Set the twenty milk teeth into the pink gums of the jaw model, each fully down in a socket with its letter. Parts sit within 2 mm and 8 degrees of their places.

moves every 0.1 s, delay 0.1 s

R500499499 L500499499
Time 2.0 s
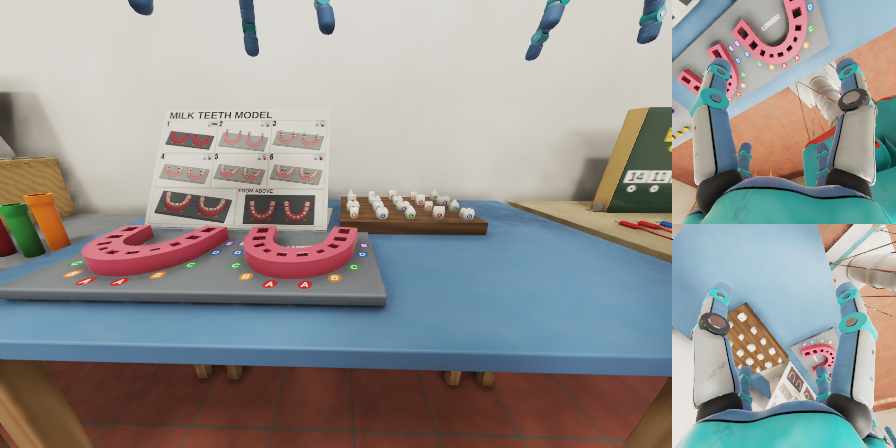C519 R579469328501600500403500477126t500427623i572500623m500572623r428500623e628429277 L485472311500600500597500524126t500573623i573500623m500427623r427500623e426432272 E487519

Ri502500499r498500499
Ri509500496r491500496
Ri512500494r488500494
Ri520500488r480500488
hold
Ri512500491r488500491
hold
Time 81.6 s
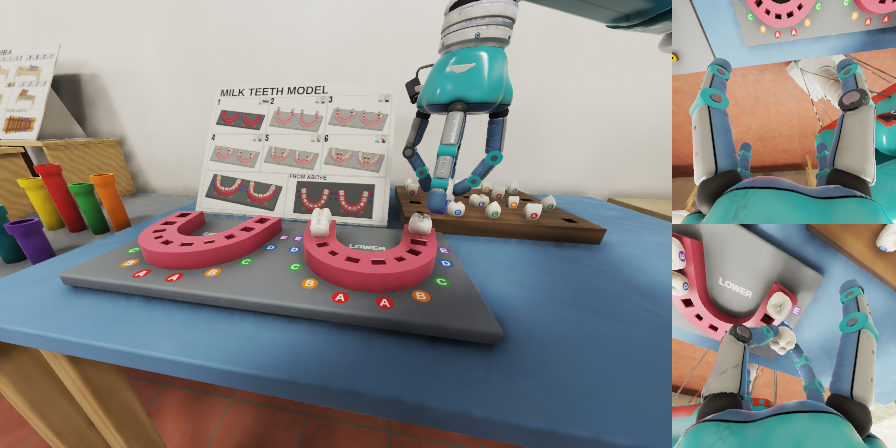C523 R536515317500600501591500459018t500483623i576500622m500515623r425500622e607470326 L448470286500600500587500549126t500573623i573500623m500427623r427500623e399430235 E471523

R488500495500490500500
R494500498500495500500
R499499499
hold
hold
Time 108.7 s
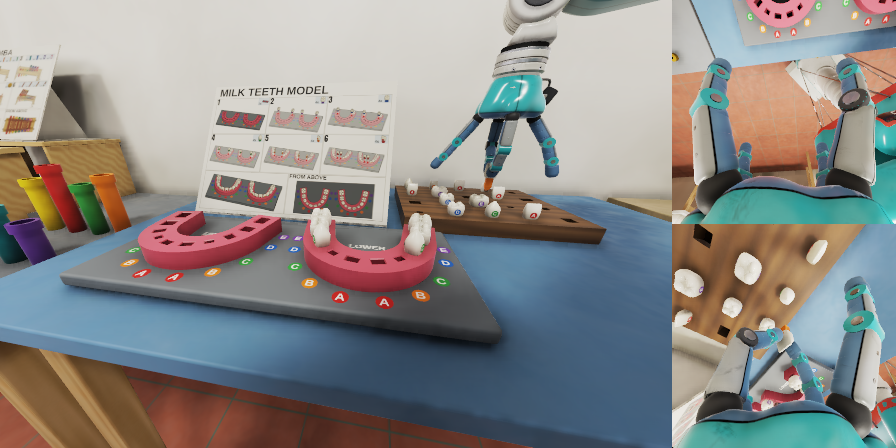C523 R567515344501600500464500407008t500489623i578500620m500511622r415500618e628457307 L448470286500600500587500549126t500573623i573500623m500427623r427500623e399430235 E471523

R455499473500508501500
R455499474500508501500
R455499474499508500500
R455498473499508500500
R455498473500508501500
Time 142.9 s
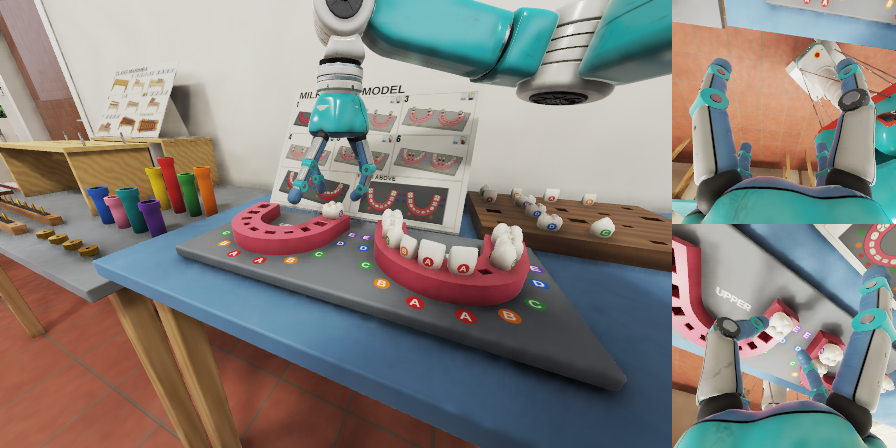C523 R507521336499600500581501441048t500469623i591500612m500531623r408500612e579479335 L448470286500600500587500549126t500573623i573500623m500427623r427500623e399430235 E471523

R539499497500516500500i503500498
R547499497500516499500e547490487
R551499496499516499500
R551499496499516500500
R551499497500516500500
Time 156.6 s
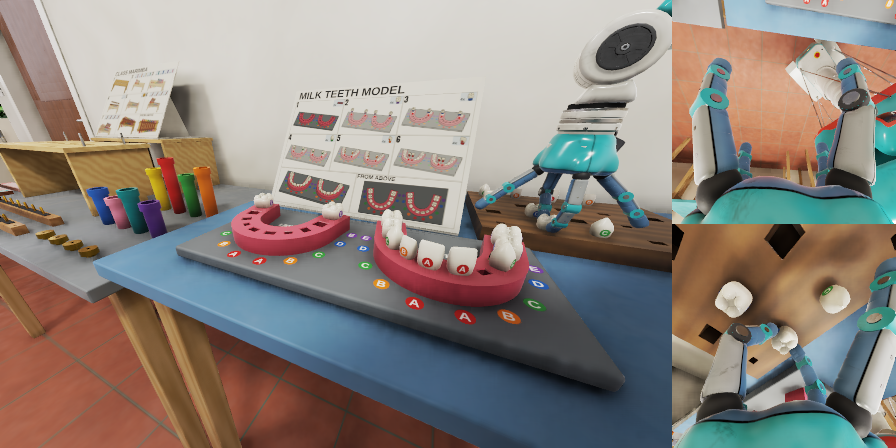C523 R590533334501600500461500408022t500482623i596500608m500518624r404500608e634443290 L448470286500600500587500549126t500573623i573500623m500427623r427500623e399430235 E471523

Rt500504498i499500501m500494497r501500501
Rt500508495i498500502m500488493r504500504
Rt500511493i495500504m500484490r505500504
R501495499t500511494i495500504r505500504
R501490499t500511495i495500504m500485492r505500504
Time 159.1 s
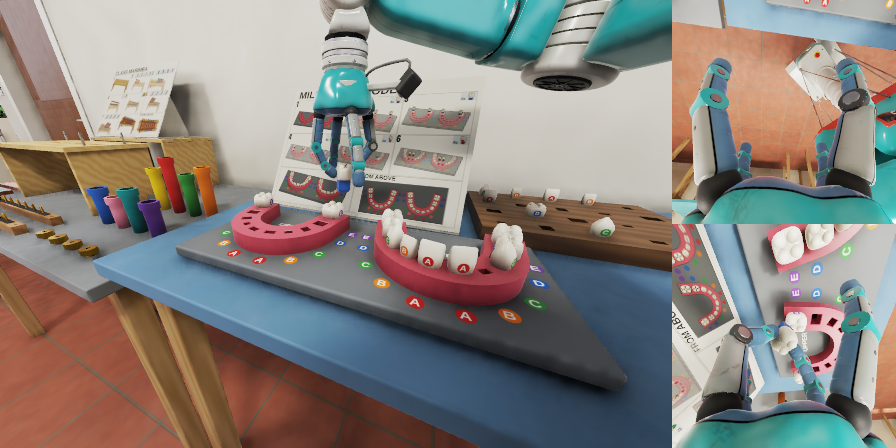C523 R506515340501600500402501480018t500484623i576500622m500515623r425500622e579475335 L448470286500600500587500549126t500573623i573500623m500427623r427500623e399430235 E471523

R446498503501516500500
R447499503501516501500
R453500503500516501500
R462500502500515500500
R473500501501512500500
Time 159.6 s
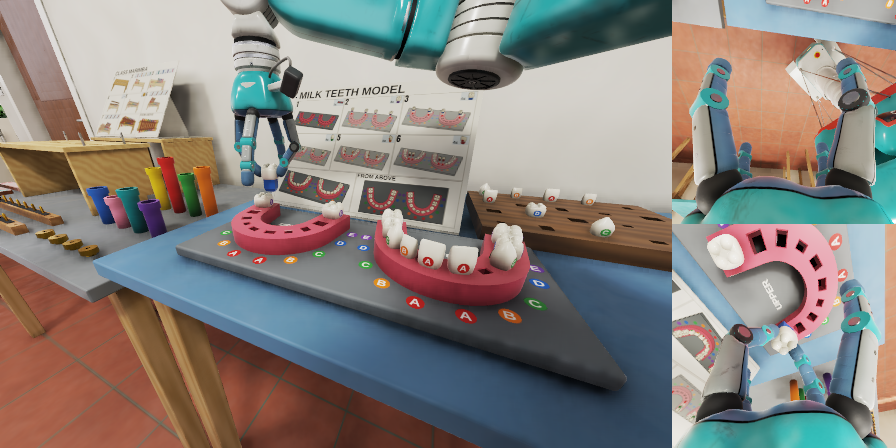C523 R478515342501600500401501511018t500484623i576500622m500515623r425500622e550474333 L448470286500600500587500549126t500573623i573500623m500427623r427500623e399430235 E471523

R483500500501509501500
R493500500500505501500
hold
hold
R501498499501500500500
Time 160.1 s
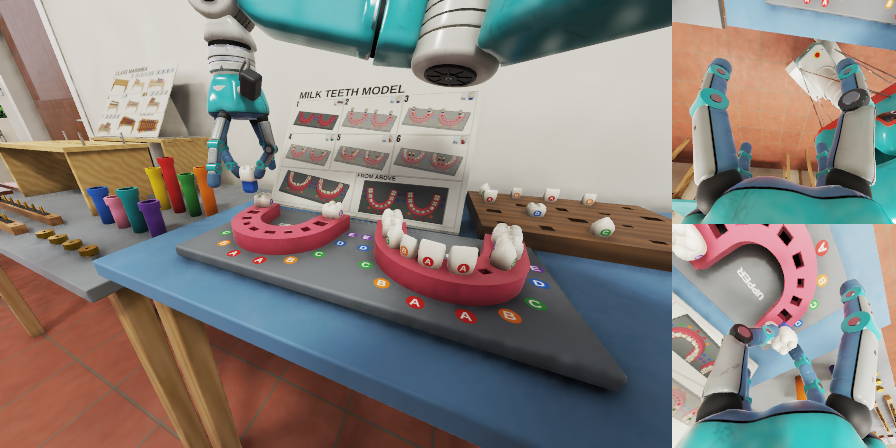C523 R471516342501600500402501522018t500484623i576500622m500515623r425500622e541474330 L448470286500600500587500549126t500573623i573500623m500427623r427500623e399430235 E471523

hold
hold
R500506499501500500500
R499514499501500499500
R500517499
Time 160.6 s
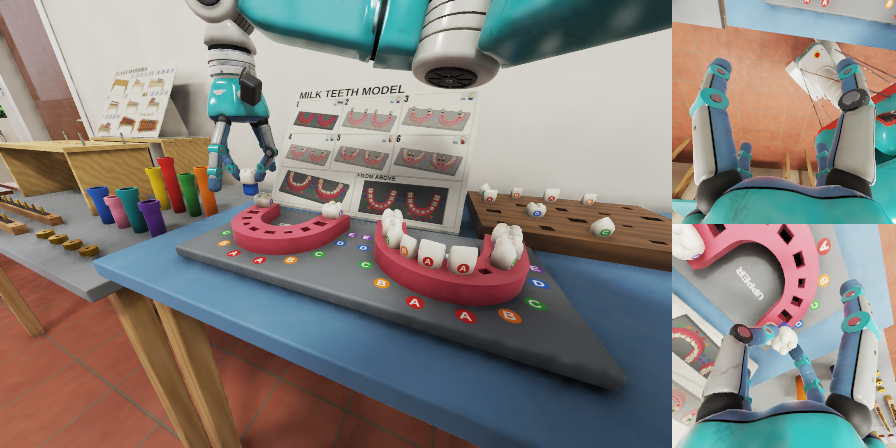C523 R471519342502600502402501522018t500484623i576500622m500515623r425500622e541476330 L448470286500600500587500549126t500573623i573500623m500427623r427500623e399430235 E471523

R500515499
R500512499
R500510499
R501509499e501503500
R501509500e501502500
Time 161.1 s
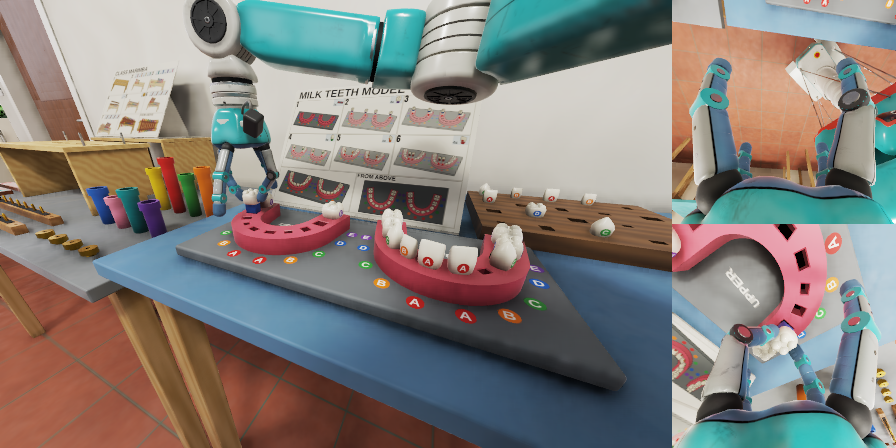C523 R471526342502600502402502522018t500484623i576500622m500515623r425500622e541479330 L448470286500600500587500549126t500573623i573500623m500427623r427500623e399430235 E471523

R501507500
R500505499
hold
hold
hold
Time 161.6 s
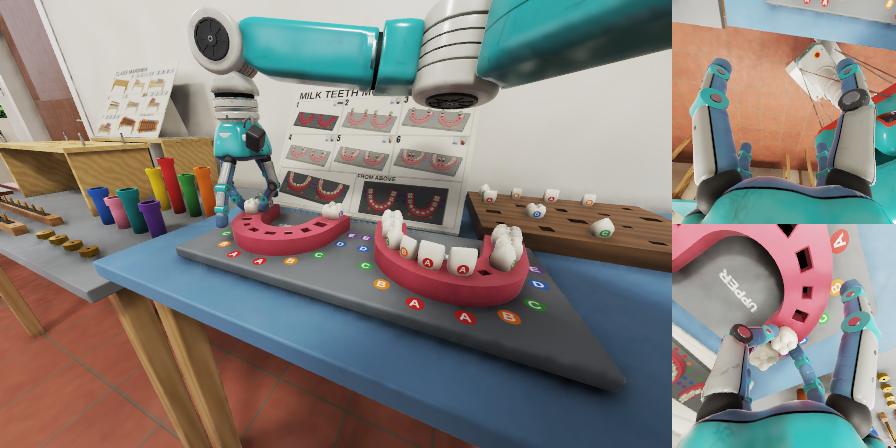C523 R471530342502600502402502522018t500484623i576500622m500515623r425500622e541481329 L448471286500600500587500549126t500573623i573500623m500427623r427500623e399430235 E471523

R501498500t500506497m500493497
Rt500499500m500499500
Rt500498500m500501500
R500497499t500497500m500502500
R500496499t500497500m500504500
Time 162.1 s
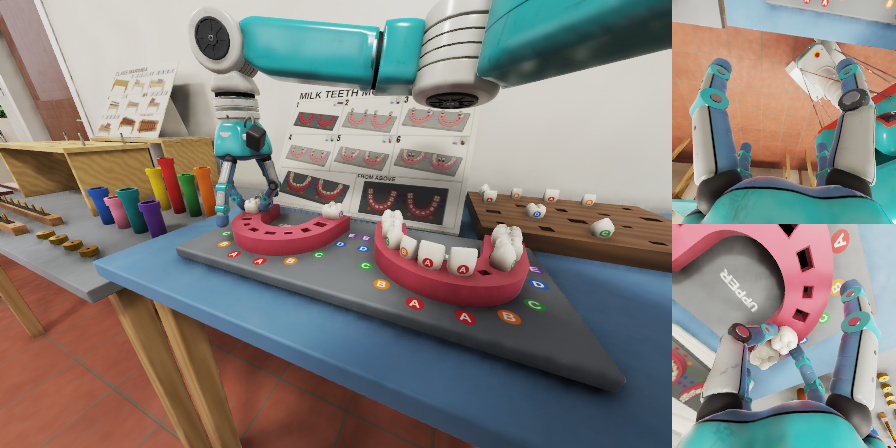C523 R471529342502600502402502522022t500481623i576500622m500517624r425500622e541480329 L448471286500600500587500549126t500573623i573500623m500427623r427500623e399430235 E471523

R501493499t500493500i506500497m500509500r494500497
R501487499t500491500i512500494m500511500r488500494
R501481499501499500500i514500492r486500491
R506481499501496500500i511500493r486500491
R513484499500492500500i506500495
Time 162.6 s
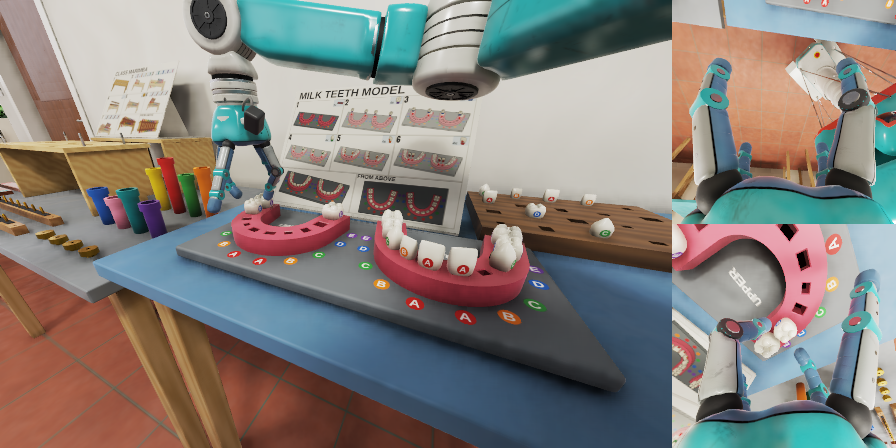C523 R471523342502600502402501521041t500472623i588500615m500527623r414500616e541478330 L448471286500600500587500549126t500573623i573500623m500427623r427500623e399430235 E471523

R522490499499489500500i504500496r492500494
R531495497499487500500
R541498494500487500500
R549498491500487500500
R553499488500486500500r499500499
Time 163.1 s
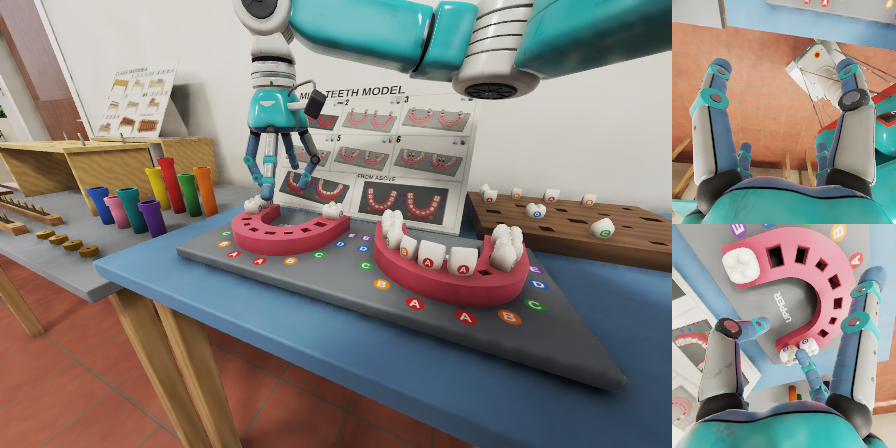C523 R488520340501600502400501498044t500471623i589500614m500529623r405500609e556477334 L448471286501600500587500549126t500573623i573500623m500427623r427500623e399430235 E471523

R553499486500486500500e553498501
R552499485499486499500
R551498484499486499500r499500499
R551498483499487500500
R551499483499487500500
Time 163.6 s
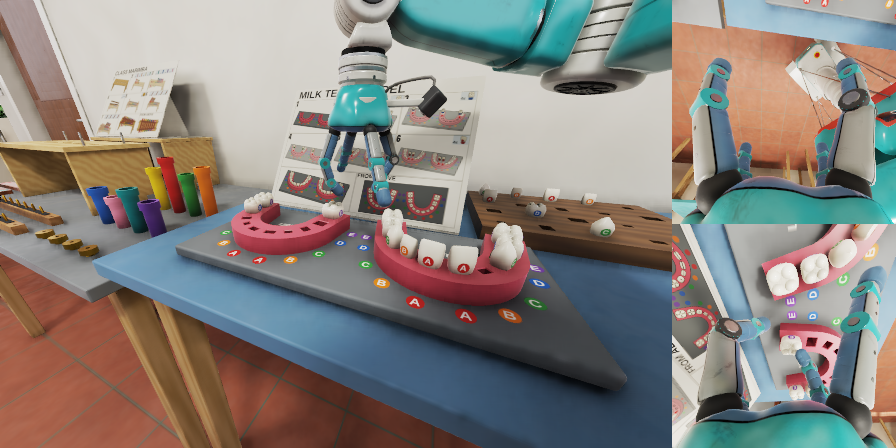C523 R517520333501600502404501472044t500471623i589500614m500529623r405500610e585476334 L448470286501600500587500549126t500573623i573500623m500427623r427500623e399430235 E471523

R551499484500486500500
R551499485500486500500
R552499486499486499500r498500498
R552499487499487499500
R552499489500487500500
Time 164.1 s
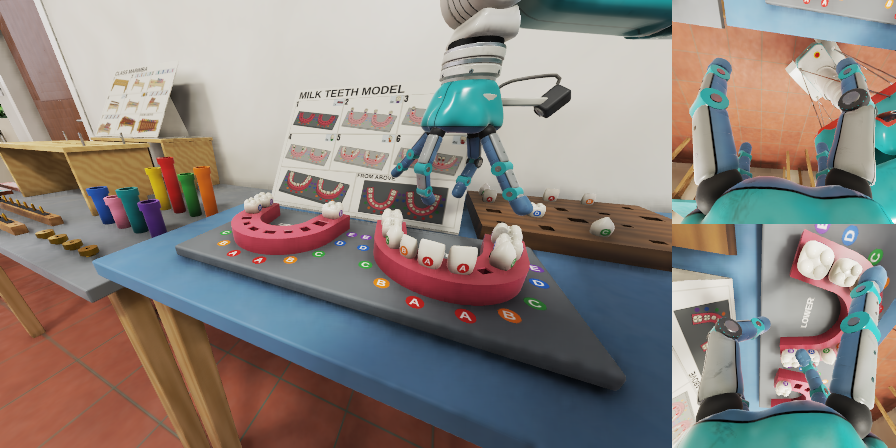C523 R549520324501600501416501446044t500471623i589500614m500529623r405500610e620466317 L448470286501600500587500549126t500573623i573500623m500427623r427500623e399430235 E471523

R553499492500486500500
R553498498500486500500
R553498504500486500500
R552498512500486499500
R549499520500486499500e503477470
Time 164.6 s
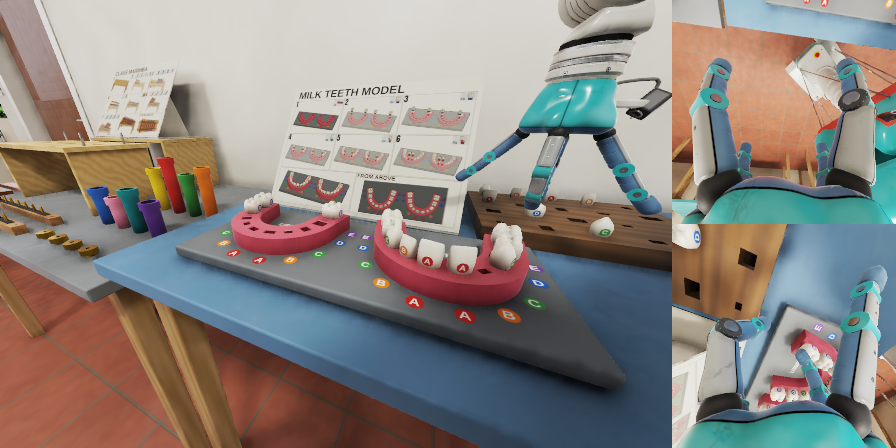C523 R578520325501600500433501425044t500471623i589500614m500529623r405500610e634440288 L448470286500600500587500549126t500573623i573500623m500427623r427500623e399430235 E471523

R542503530500486500500
R535507537500486500500
R526510538500486499500
R517509535500487499500
R510507525500489500500
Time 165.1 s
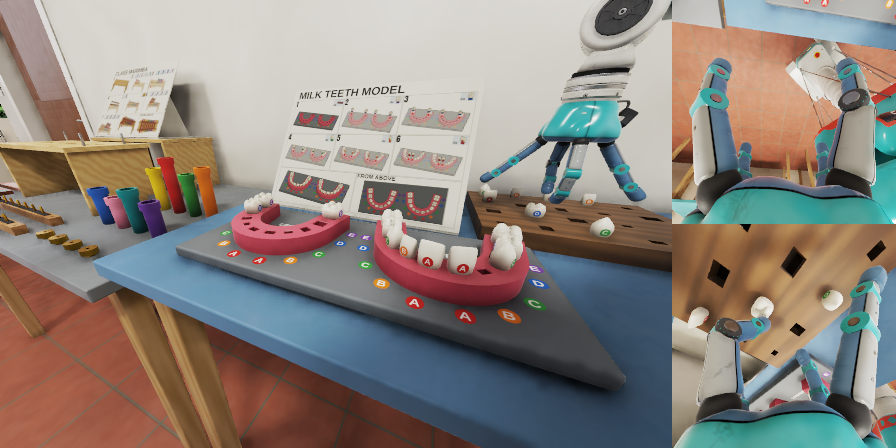C523 R595524344501600499455500411044t500471623i589500614m500529623r405500610e635444290 L448470286500600500587500549126t500573623i573500623m500427623r427500623e399430235 E471523

R505505515500492500500
R502502507
R500499502501499500500
hold
hold
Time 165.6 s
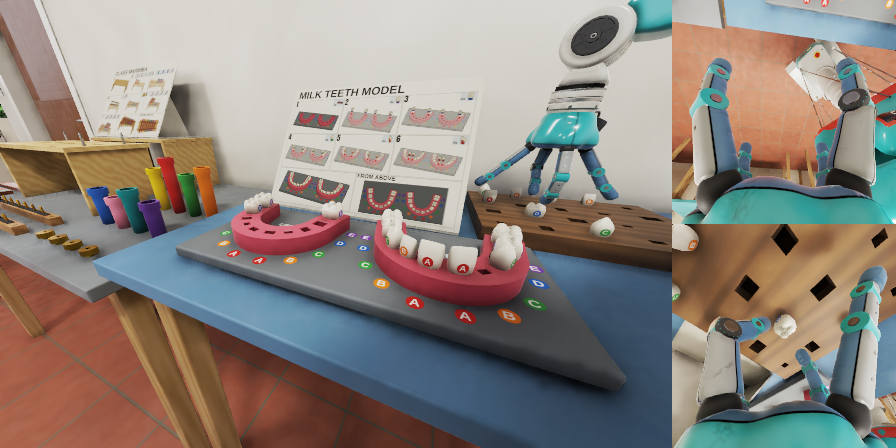C523 R596526348500600499461500408044t500471623i589500614m500529623r405500610e634447293 L448470286500600500587500549126t500573623i573500623m500427623r427500623e399430235 E471523

hold
R501506499500499499500t500504500i507500494m500495500
R502513499t500505500m500494500
R501514499t500505500
R501511499t500505500m500494500
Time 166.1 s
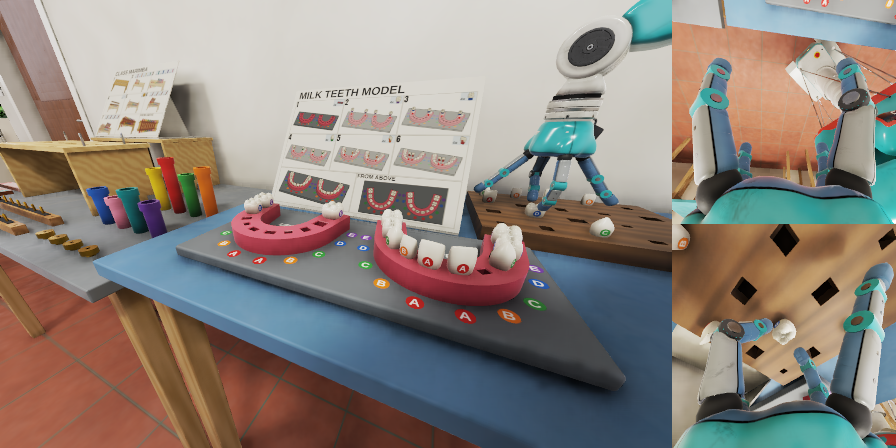C523 R596530348501600499462500407035t500476623i593500612m500524623r405500610e634448294 L448470286500600500587500549126t500573623i573500623m500427623r427500623e399430235 E471523

R500507499t500505500m500494500
R500503500t500505500m500494500
Rt500505500m500494500
Rt500505500m500494500r499500499
R500499499t500505500m500494500
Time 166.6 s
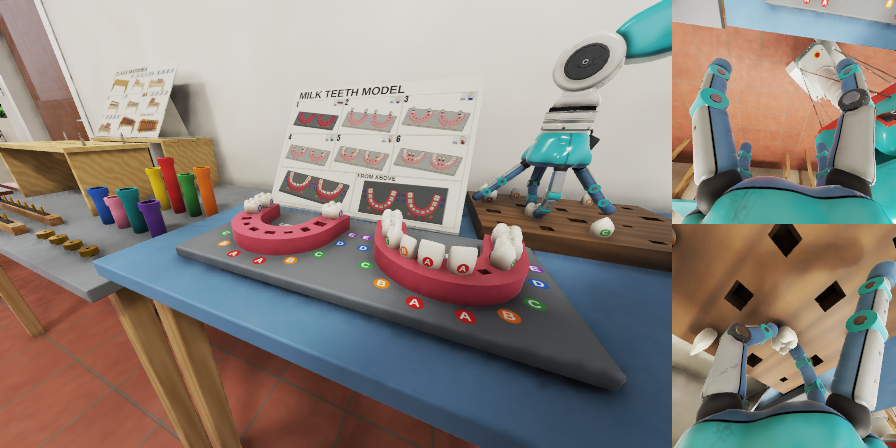C523 R596533348501600499462500407022t500482623i594500611m500518624r405500610e634449295 L448470286500600500587500549126t500573623i573500623m500427623r427500623e399430235 E471523

Rt500502499m500496498
Rt500506497i501500499m500490495r500500499
Rt500509494i498500502m500485491r502500502
R500495499t500511494i495500504m500484491r505500504
R500490499i494500504r505500504
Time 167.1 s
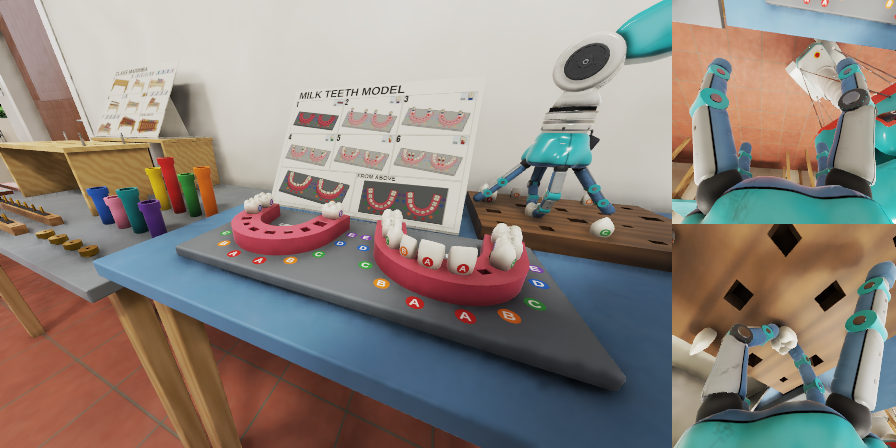C523 R596533348501600499462500407018t500483623i592500612m500515623r408500612e634449295 L448470286500600500587500549126t500573623i573500623m500427623r427500623e399430235 E471523

R500485500t500511495i494500504m500485493r505500504
R500482499500499500500i495500504r504500503
R499479494500495500500i494500504r503500502
R496478488500490500500
R490479481500486500500
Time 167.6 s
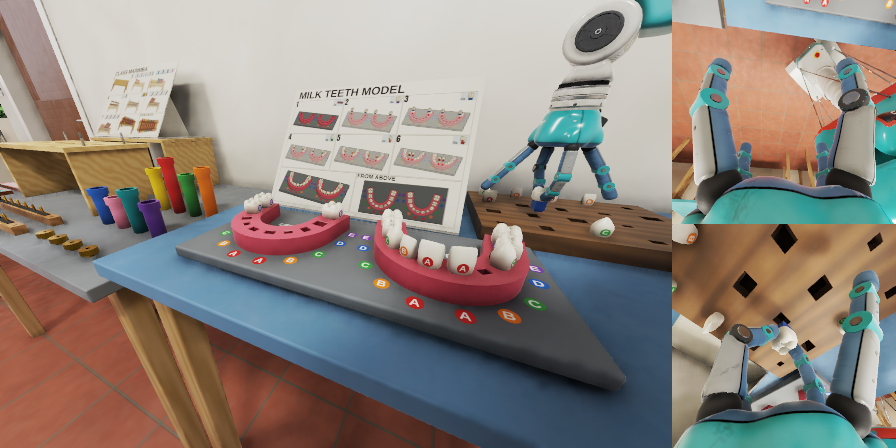C523 R595523345501600500470500405018t500484623i583500619m500515623r415500617e634444290 L448470286500600500587500549126t500573623i573500623m500427623r427500623e399430235 E471523

R483481476500483500500m500484492r502500501
R471485474500482500500
R459488476500482500500i498500501r503500502
R452491481500482500500r503500502
R450493487500483500500
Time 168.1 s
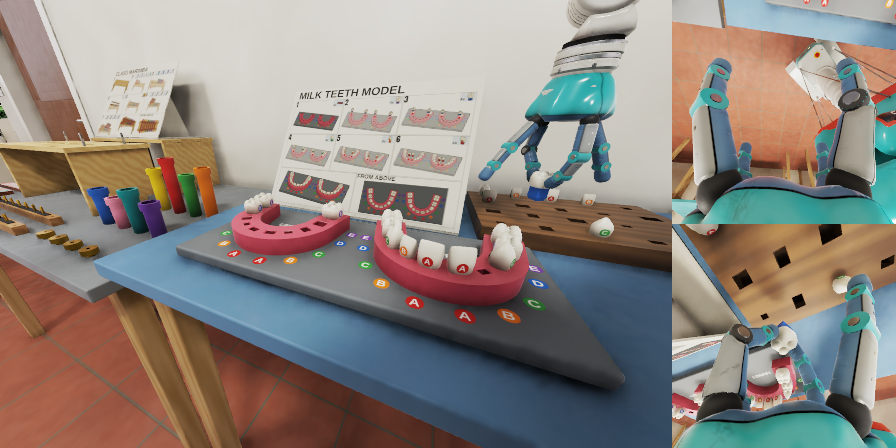C523 R580516334502600500500500400018t500484623i581500620m500515623r417500618e634442289 L448470286500600500587500549126t500573623i573500623m500427623r427500623e399430235 E471523

R449496492499483500500
R448498495499482501500e476538549
R448499497500482501500
R448499498500483500500
R448499499500483500500
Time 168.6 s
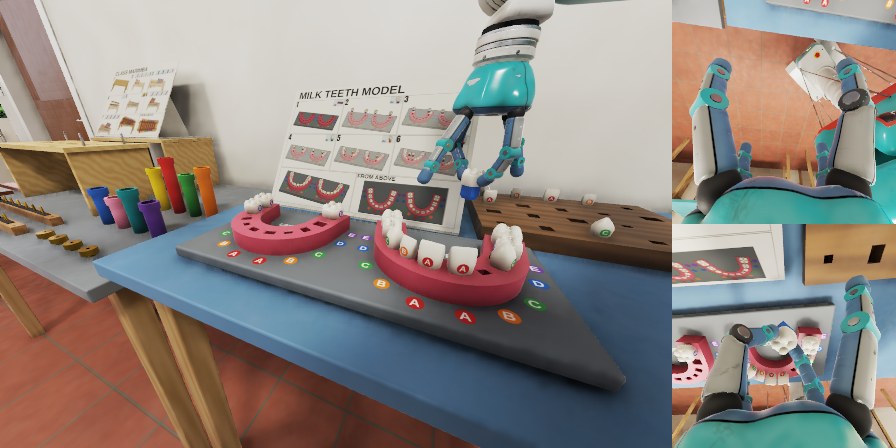C523 R551515330501600500533500406018t500484623i580500620m500515623r419500620e624461313 L448470286500600500587500549126t500573623i573500623m500427623r427500623e399430235 E471523

R448499500500482501500
R448499500500482501500
R448499499500482500500
R448498499500482500500
R450498498500483501500
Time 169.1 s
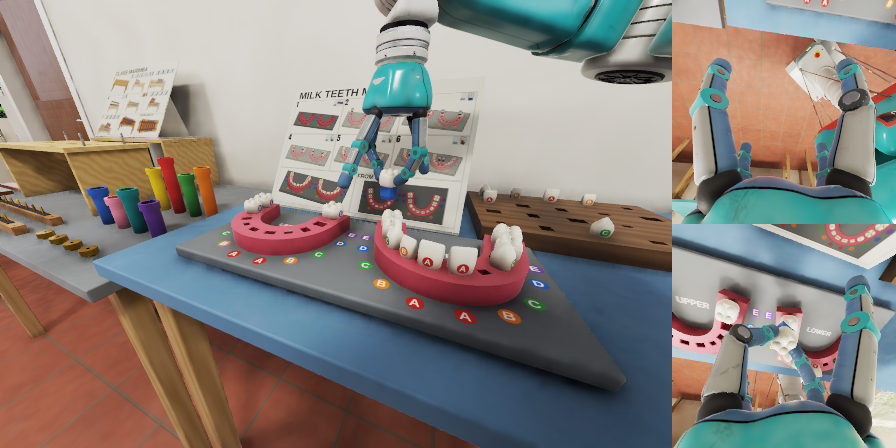C523 R522515330501600500563499422018t500484623i580500620m500515623r419500620e595474331 L448470286500600500587500549126t500573623i573500623m500427623r427500623e399430235 E471523

R455499496500483501500
R463500495501483500500e463496505
R474501496501486500500e474490502
R484500497500490501500e487492501
R493499498500495501500
